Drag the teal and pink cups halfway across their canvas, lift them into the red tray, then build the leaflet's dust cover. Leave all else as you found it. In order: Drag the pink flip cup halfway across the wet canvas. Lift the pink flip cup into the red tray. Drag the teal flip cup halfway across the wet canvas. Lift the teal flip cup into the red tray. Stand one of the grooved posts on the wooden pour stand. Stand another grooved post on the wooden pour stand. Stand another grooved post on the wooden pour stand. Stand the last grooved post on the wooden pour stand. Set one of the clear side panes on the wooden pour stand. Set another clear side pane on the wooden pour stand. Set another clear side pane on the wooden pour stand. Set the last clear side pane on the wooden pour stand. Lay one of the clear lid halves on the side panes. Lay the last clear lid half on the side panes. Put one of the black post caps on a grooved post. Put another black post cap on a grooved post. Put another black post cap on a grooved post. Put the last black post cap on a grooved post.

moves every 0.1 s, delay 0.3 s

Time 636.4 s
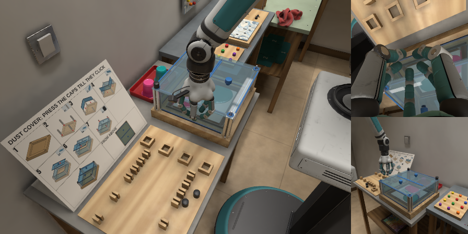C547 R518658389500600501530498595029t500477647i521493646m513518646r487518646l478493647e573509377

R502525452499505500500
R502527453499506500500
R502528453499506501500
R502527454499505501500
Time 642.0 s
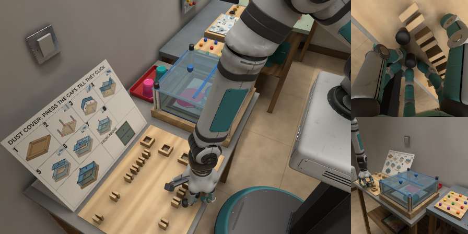C547 R519692344500600500548500588026t500480648i582473647m513517647r487517647l480493647e548531350

Rm497496500r502497500
Rt500502499m497496499
Rt500503499m496495498
Rt500504498m496493497
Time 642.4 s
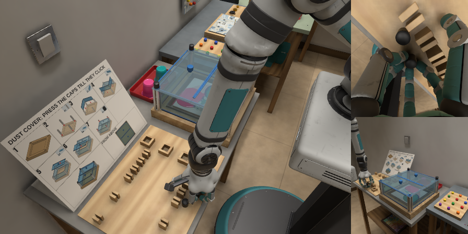C547 R519692344500600500548500588020t500483647i582473647m511516648r489514647l483495647e548531350

Rt500505498m496493496
Rt500506497m497493496
Rm498493497r501499500
R501498500
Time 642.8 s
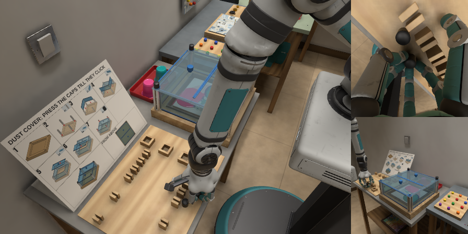C547 R519692344500600500548500588018t500483647i582473647m510514648r490514647l484495647e548531350

R501491500
R501483501
R501479501
R502481501
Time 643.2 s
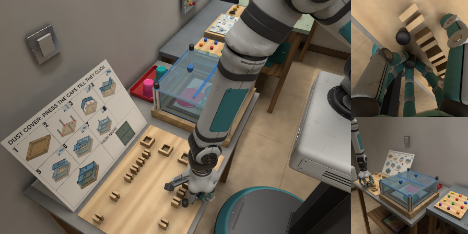C547 R519690344500600500548500588018t500483647i582473647m511514648r490513647l484495647e549530350

R502488500
hold
hold
hold
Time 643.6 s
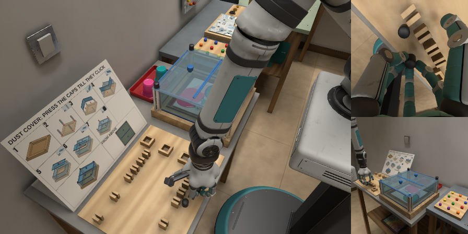C547 R519683344500600500548500588018t500483647i582473647m511514648r490513647l484495647e554525351

R501498501t500500499i497501500m498498499l504501500
R501496501i496501500l506501500
R501494501i496501500
R501493501t500501500i496501500l501500499
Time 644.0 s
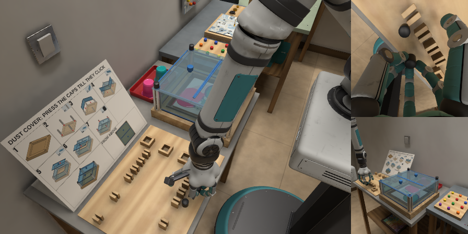C547 R519683344500600500547500588018t500483647i581474647m511514648r490513647l485495647e554525351

R503491503t500499500i496501499
R504490505i496501500
R505489508i496501500
R506488510i495502500
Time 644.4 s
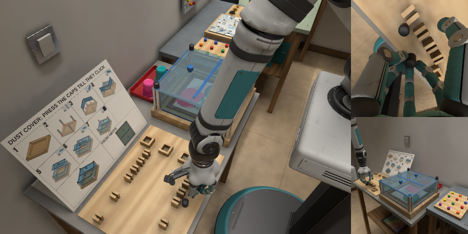C547 R519680344500600500547500588019t500482647i575475647m511515648r490513647l486495648e556523352

R507488511
R507488511i496502500
R506488511i495502500
R507488511
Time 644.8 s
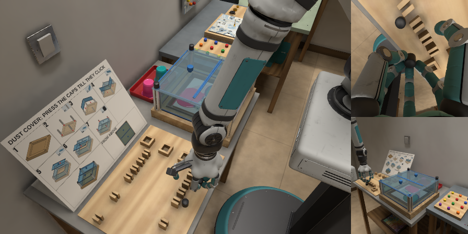C547 R521676348500600500547500588020t500481647i570477647m510514648r490513647l485495648e560519355

R507488511i495501500
R507488511i495501500
R507488511i495501500
R507489511i495502500
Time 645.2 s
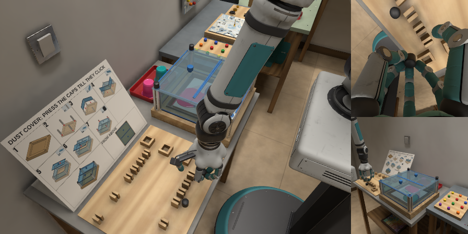C547 R524670353500600500548500588020t500481647i564479647m510514648r490513647l485495648e564515358

R507489512i495502500
R507489513i495502500
R508491513i495502500
R508492513i495502500
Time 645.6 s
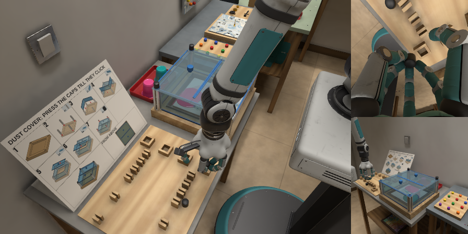C547 R526666357500600500547500588020t500481647i559481647m510514648r490513647l485495648e569511361

R508492513i495502500
R508491513i495501500
R508492513i495501500
R507492513i495501500
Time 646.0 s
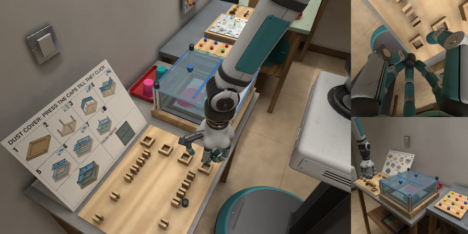C547 R529663363500600500547500588020t500481647i553483647m510514648r490513647l485495648e574508364

R508492514i495502500
R508491514i495502500
R508491513i495502500
R508492513i495502500
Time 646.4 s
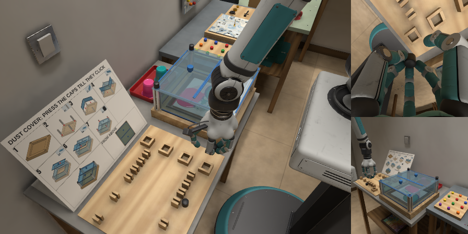C547 R532659369500600500547500588020t500481647i547485647m510514648r490513647l485495648e578506367

R508492513i495502500
R508492514i495502500
R508492514i495501500
R508492513i495501500
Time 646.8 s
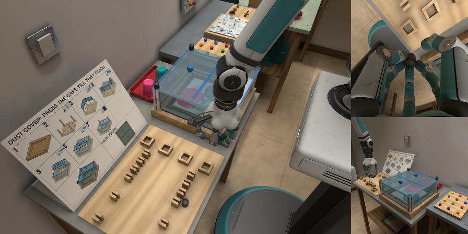C547 R535656374500600500548500588019t500481647i541487647m510514648r490513647l485495648e583504369

R508492513i495501500
R508492513i495502500
R508492514i495502500
R508492514i495502500
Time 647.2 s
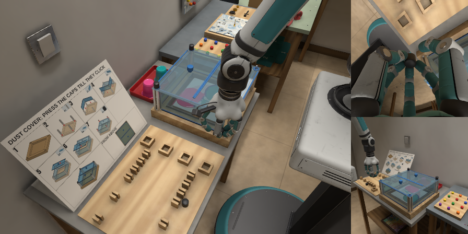C547 R538653380500600500547500588019t500481647i535488647m510514648r490513647l485495648e588502370

R508493514i495502500
R508494514i495502500
R509496514i495502500
R509497515i495502500
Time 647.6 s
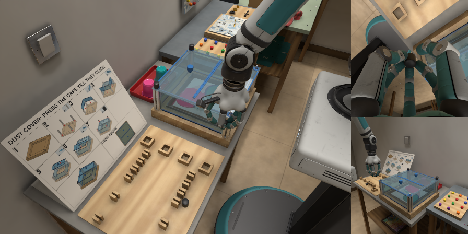C547 R541650386500600500548500588019t500481647i529491647m510514648r490513647l485495648e593501371

R509497515i495501500
R508497515i495501500
R509498515i495501500
R509498515i495502500
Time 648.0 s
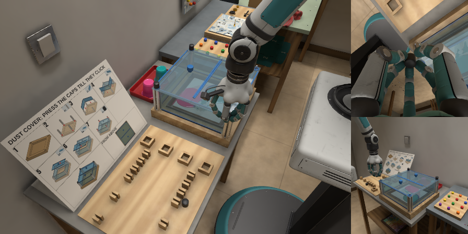C547 R544649391500600500547500588019t500481647i524492647m510514648r490513647l485495648e596500373

R508498514i495502500
R507498512i494502500
R505498508t500503498i495502497m495493496r503496497l506503496
R503498505t500509495i487504492m491487491r508489492l514505491
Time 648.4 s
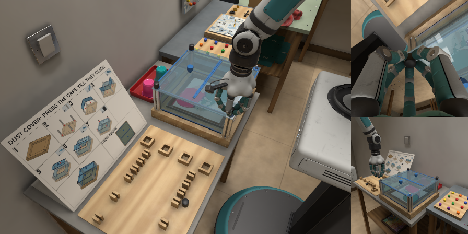C547 R548648398500600500547500588019t500481647i519494648m510514648r490513647l485495648e598500374

Rt500514493i481506487m487481486r513484488l521507487
Rt500514493i480507487m486481486r513484488l521507487
Rt500513493l521507487
hold
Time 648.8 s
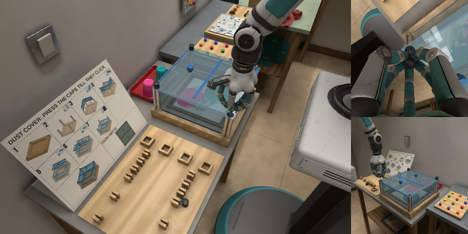C547 R548648399500600500548500588015t500483645i517494646m509513647r491511645l487496646e598500374

R501500501m487481486
R501502501
R501504501
R501504500
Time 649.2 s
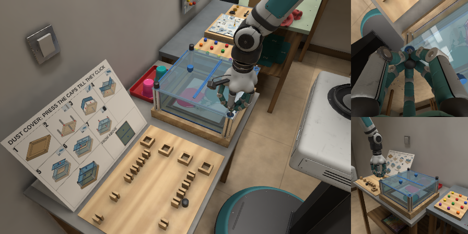C547 R548648399500600500548500588015t500483645i517494646m509513647r491511645l487496646e598500374

R501504500
R502505500
R502505501
R501505501
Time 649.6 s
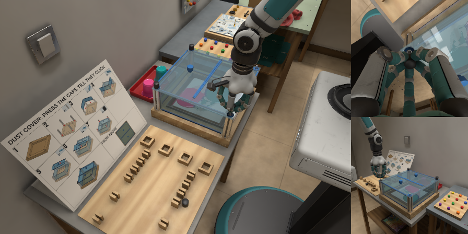C547 R548650399500600500548500588015t500483645i517494646m509513647r491511645l487496646e596500375

R501505500
R501505500
R501504500
R501502501r513486489l521505487
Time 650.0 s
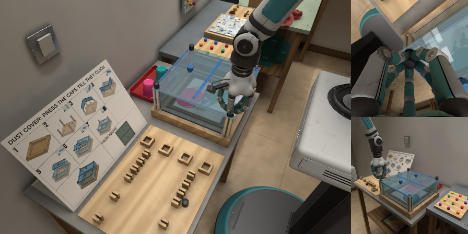C547 R549653399500600500548500588015t500483645i517494646m509513647r491511645l487496646e594501377

hold
hold
hold
R501501500i481507488r513486488
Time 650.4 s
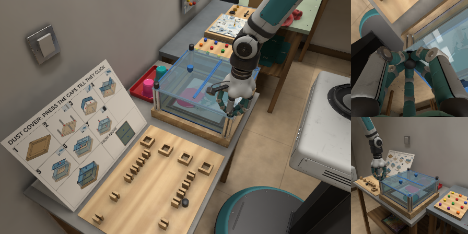C547 R548654400500600500547500588015t500483645i517494646m509513647r491511646l487495646e593502377

R501503500
R501504500
R501504501
R501505501
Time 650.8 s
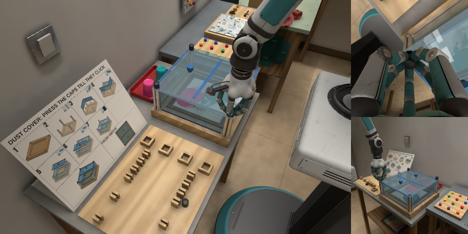C547 R549654399500600500548500588015t500483645i517494646m509513647r492511646l487495646e592502378

R501507500
R501509500i482507489r514487489
R501511500i481507488r512485488l520507486
R502512500
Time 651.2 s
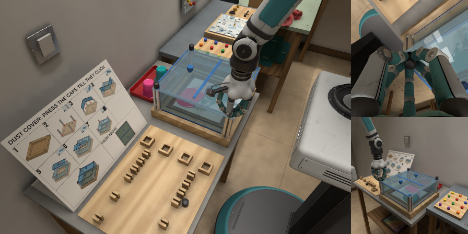C547 R548655399500600500547500588014t500483645i517494646m509513647r492510645l488495646e591502378

R502514500
R500500501
R501499501
hold
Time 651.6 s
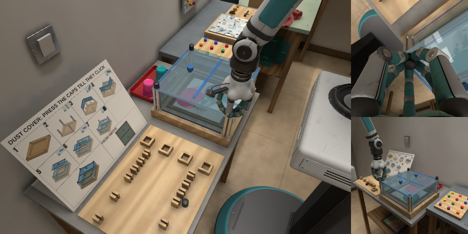C547 R548656400499600501547500588014t500484645i517494646m509513646r492510645l488496645e590503379

hold
hold
hold
Rt500509495i486505492m490486491r509489492l514505491
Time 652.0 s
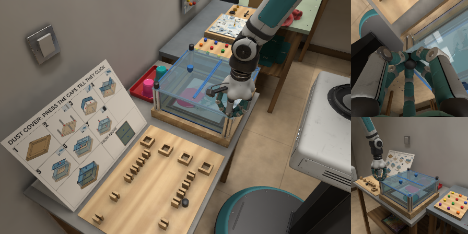C547 R548655400500600500547500588015t500483645i517494646m509513647r491510645l488496646e591502378

R501500500t500503499i496501498m497496498r503497498l504502498
Rt500499500i501500500m501500500r500501500l499500500
R501498500
R500492501500499500500t500499500m500500499r500500499
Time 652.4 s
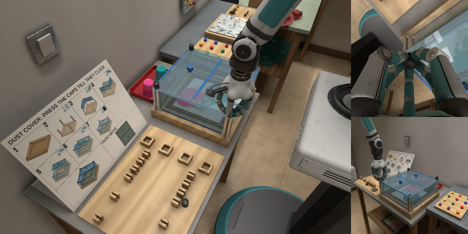C547 R548655400500600500548500588016t500483645i518494646m509513647r491511645l487495646e591502378

R500485500i500500499m500500499r500500499l500500499
R499480498500496500500t500497499i502499499m501502499r498502499l498499499
R498481495500492500500m502502499
R497487492500488501500t500498500m503504500r497505501l494498500
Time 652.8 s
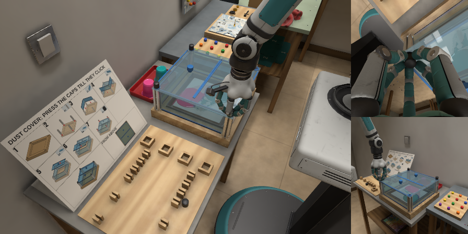C547 R548652400500600500547500588019t500481646i520494646m511515647r490512645l485495646e594501377

R496493490501485501500t500499501i501500501l494498501
R495498489501482501500r498504501
R494501489501481501500t500499501
R494502488501481501500r499502501
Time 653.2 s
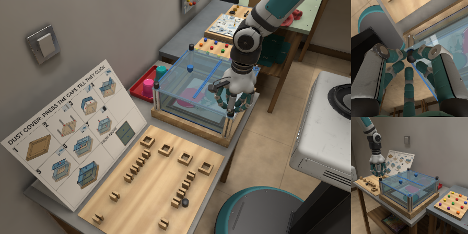C547 R546646396499600501529499596027t500478646i522493646m513518646r487516646l480493646e599500373

R494502488501481501500
R495502488501481501500
R495502488501481501500
R494502488501481501500
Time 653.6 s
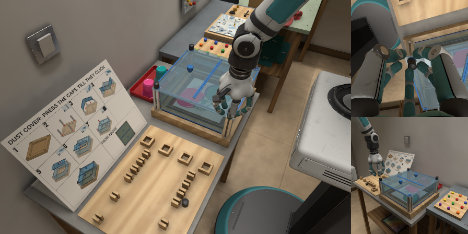C547 R543647391498600503504497600030t500477646i522493646m513519647r486518646l479493646e598500371

R494502488501481501500
R494503488501481501500
R495503488501481501500
R495504488501481501500
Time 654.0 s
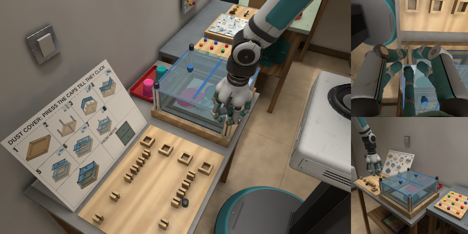C547 R540649385495600504472495596030t500477646i522493646m513519647r486519647l479493646e597500370

R495505488502481501500
R494506488502481501500
R494507488502482501500
R494507488502482501500
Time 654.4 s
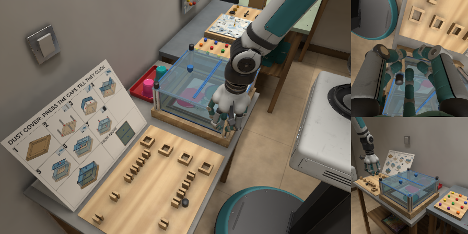C547 R538650380493600505449493586030t500477646i522493646m513519647r486519647l479493646e594501369

R495506488502481501500
R494506488502481501500
R494506488502481500500
R494506488502481500500
